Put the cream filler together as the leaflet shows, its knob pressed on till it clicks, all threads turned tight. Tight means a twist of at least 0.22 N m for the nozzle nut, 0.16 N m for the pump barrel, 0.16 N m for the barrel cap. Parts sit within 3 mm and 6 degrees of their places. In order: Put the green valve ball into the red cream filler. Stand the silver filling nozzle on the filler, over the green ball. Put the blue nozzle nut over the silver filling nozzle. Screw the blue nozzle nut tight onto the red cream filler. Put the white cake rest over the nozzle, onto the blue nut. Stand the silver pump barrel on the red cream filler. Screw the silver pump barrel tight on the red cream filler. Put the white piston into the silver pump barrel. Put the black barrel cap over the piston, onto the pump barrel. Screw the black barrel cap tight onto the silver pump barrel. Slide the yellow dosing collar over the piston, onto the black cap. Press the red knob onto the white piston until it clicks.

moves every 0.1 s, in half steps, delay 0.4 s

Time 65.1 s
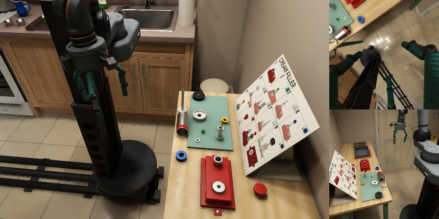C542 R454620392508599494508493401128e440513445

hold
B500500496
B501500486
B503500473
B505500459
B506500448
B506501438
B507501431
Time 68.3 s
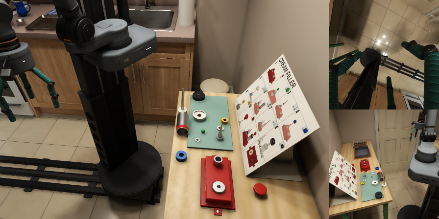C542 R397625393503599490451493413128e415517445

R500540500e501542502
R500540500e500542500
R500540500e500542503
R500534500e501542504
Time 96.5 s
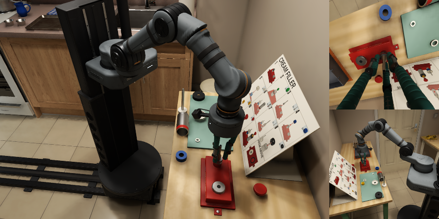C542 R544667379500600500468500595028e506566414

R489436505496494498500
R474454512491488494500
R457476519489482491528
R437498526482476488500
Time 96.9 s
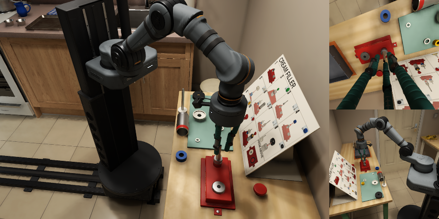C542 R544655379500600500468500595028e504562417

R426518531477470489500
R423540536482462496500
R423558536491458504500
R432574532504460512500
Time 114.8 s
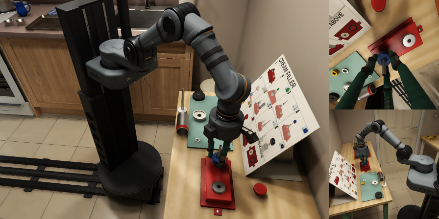C542 R544670378499600500494500400040e512567418

R498500501499524498500
hold
hold
R500500500499500498510
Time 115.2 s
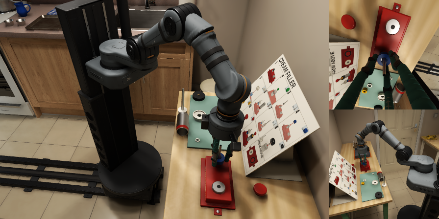C542 R544670378499600500434500425040e513568419

hold
hold
hold
R500500500500496500500
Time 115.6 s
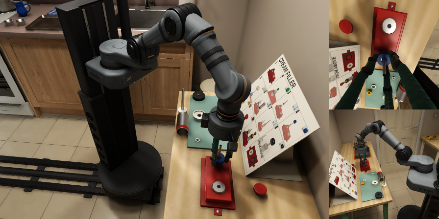C542 R544670378499600500429500429040e513568420

R500500500500476500500
R500500500500452500500
R500500500500426500500
R500500500500402500500
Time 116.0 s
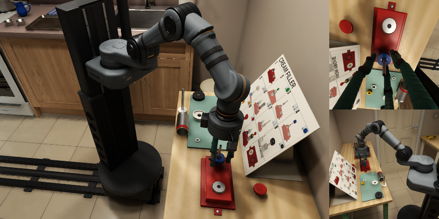C542 R544670379500600500429500429050e513568420

R500500500500392500500
R500500500500390500500
R500500500500390500500
R500500500500390500500
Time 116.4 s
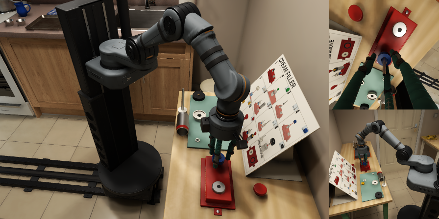C542 R544670379500600500465500406050e513567419

R500500500500390500500
R500500500500390500500
R500500500500390500500
R500500500500390500500
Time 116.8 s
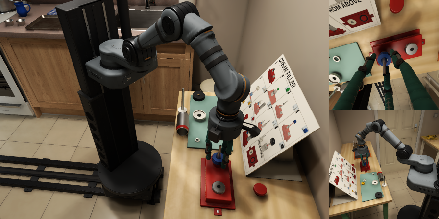C542 R544670379500600500546500411050e512567418

R500500500500390500500
R500500500500390500500
R500500500500390500500
R500500500500390500500
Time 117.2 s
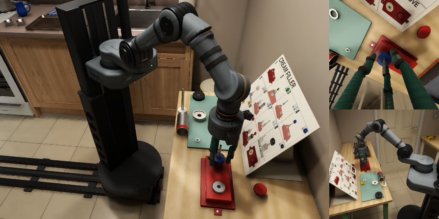C542 R544670379500600500596500473050e510566416

R500500500500390500500
R500500500500390500500
R500500500500390500500
R500500500500390500500
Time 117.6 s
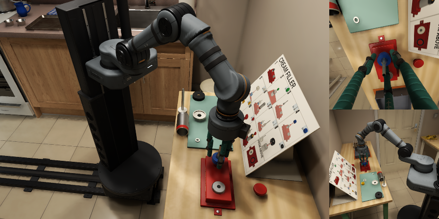C542 R544670379500600500585500553050e509567415

R500500500498390501500
R500500500498394501500
R500500500500414500500
R499500498500440500482
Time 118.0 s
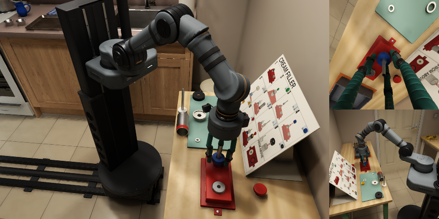C542 R544670379500600500519500598050e508567414

R500500500500468500500
hold
hold
hold
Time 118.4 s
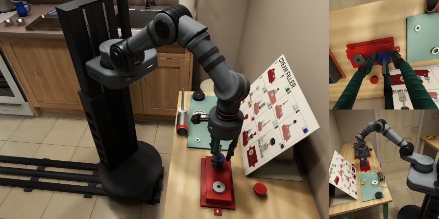C542 R544670379500600500451500587050e507567414

hold
R501500502500504500500
R501500502500526500504
R501500502502554499500
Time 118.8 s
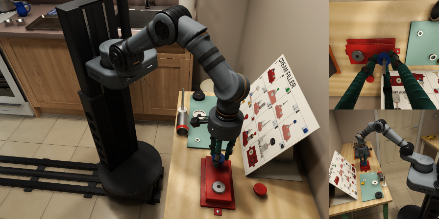C542 R544670378500600500443500582040e506568414

R501500502502580499500
R501500502502598499500
R501500502502606499500
R501500502502608499500
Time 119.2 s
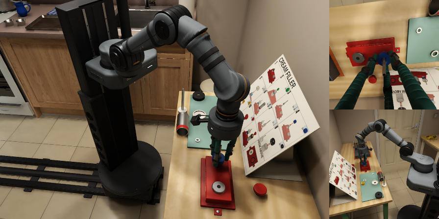C542 R544670378500600500455500589039e507567414

R501500502502608499500
R501500502502608499500
R501500502500608497500
R501500502500610497500
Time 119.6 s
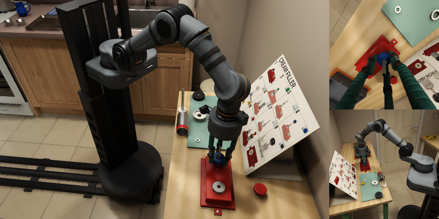C542 R544670378500600500526501597039e508567414

R501500502500608497500
R501500502500608497500
R501500502500610497500
R501500502500610497500
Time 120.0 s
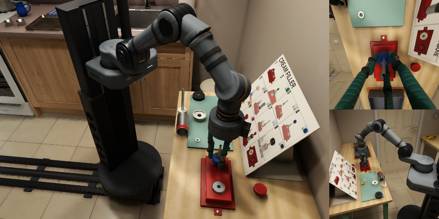C542 R544670378499600500588501548039e509567415

R501500502502608499500
R501500502502608499500
R501500502499608498500
R501500502499608498500
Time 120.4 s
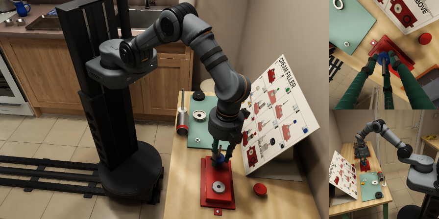C542 R544670378500600500595500469039e511567416

R501500502500608497500
R500500500500610497500e498500501
R500500500502610499500
R500500500502606499500
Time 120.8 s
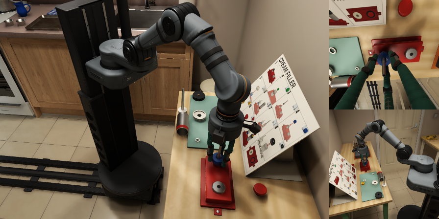C542 R544671378499600500544500410039e512567418

R501500502499590498500
R501500502499568498500
R500500500500538500500
hold
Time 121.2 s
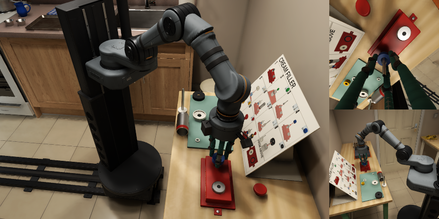C542 R544671378500600500465500406039e513568418

hold
R500500500500500500510
hold
hold
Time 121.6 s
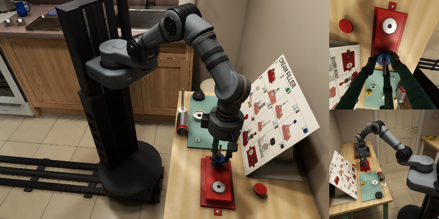C542 R544671378500600500430500429039e514568420

R500500500
R500500500500496500500
R500500500500478500500
R500500500500454500500
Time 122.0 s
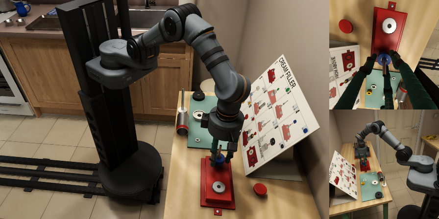C542 R545671379500600500429500429050e514568420

R500500500500424500500
R500500500500402500500
R500500500500392500500
R500500500500390500500
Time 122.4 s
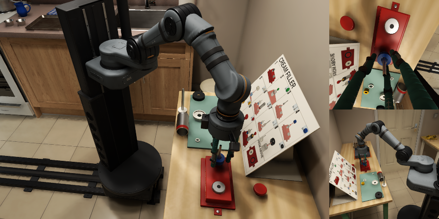C542 R545671379499600500438500421050e513568419

R500500500500390500500
R500500500500390500500
R500500500500390500500
R500500500500390500500
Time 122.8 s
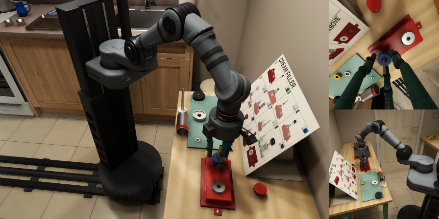C542 R545671379500600500506500400050e513567418

R500500500500390500500
R500500500500390500500
R500500500501390502500
R500500500501390502500
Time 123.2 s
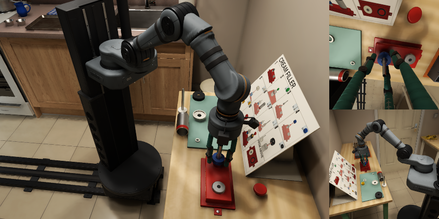C542 R545671379500600499578500437050e511567417

R500500500500390500500
R500500500500390500500
R500500500500390500500
R500500500500390500500
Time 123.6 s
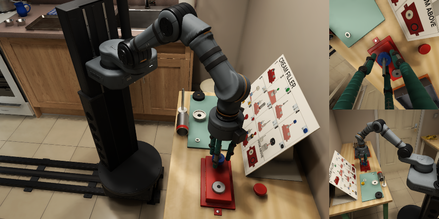C542 R545671379500600500599500514050e510567416

R500500500500390500500
R500500500500390500500
R500500500500390500500
R500500500500394500500
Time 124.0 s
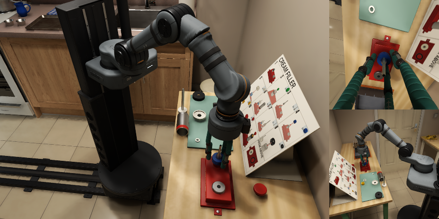C542 R545671379500600500557500582050e509567415

R500500500500414500500
R500500500500438500483
R500500500500466500500
R500500500
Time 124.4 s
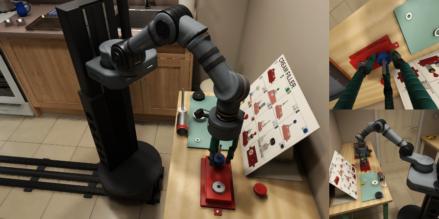C542 R544671379500600500478500598050e507567414

hold
hold
hold
R501500502500506500500
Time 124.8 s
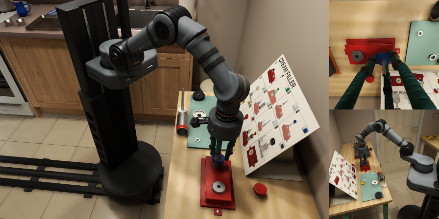C542 R544671378500600500442500582040e506568413

R501500502500528500500
R501500502500554500500
R501500502501580502500
R501500502501596502500
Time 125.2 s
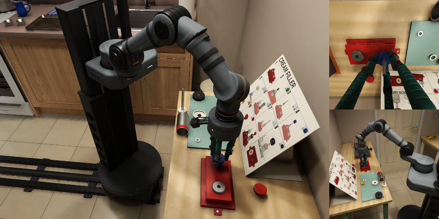C542 R544671378501600500443500582039e506568413

R501500502500604500500
R501500502502606499500
R501500502502608499500
R501500502502606499500
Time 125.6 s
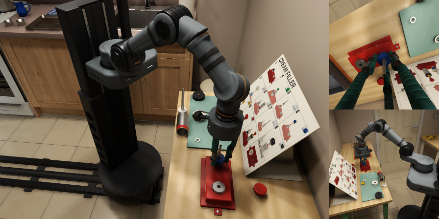C542 R544671378500600500486500599039e507568414

R501500502502606499500
R501500502502606499500
R501500502502606499500
R501500502500606497500
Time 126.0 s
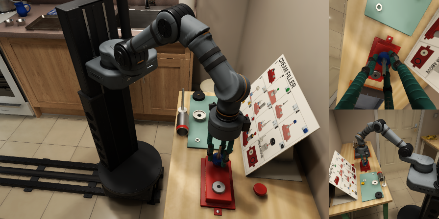C542 R544671378500600499561501579039e509567415

R501500502500608497500
R501500502500608497500
R501500502500606497500
R501500502500606497500
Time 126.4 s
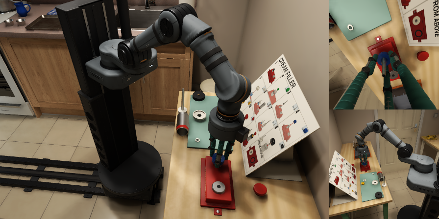C542 R544671378499600500599501513039e510567416

R501500502500608497500e498498501
R501500502500608497500
R500500500500606497500
R501500502499606498500
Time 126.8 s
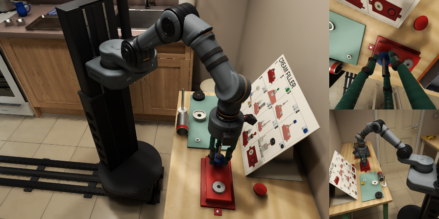C542 R544671378499600500578501438039e511567417

R501500502499608498500
R500500500499604498500
R500500500499586498500
R500500500499566498500
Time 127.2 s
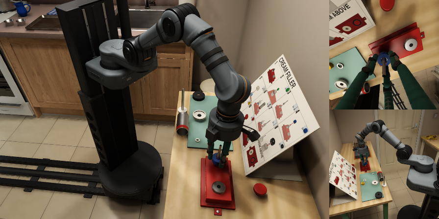C542 R544671378499600500510500401039e512567417

R500500500499548498500
R500500500500534500504
R500500500502520499500
hold
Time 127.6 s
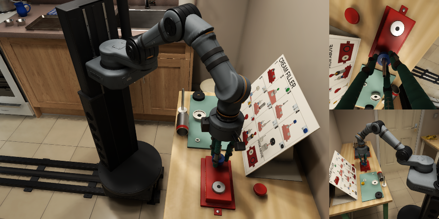C542 R544671378500600500445500416039e513568419

hold
hold
R500500500500506500500
hold
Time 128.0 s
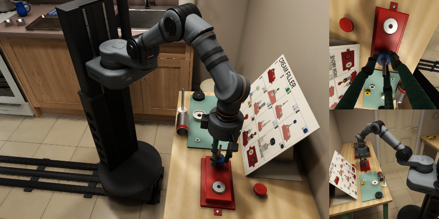C542 R544671378500600500432500427040e513568419

hold
R500500500500504500513
hold
R500500500500504500500
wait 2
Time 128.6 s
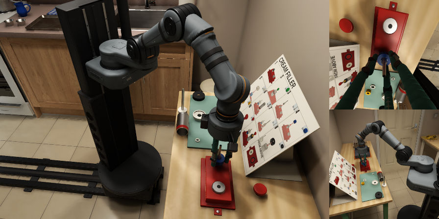C542 R544671378500600500431500428040e513568419

hold
R500496500
R500490500
R500478500
R500466500
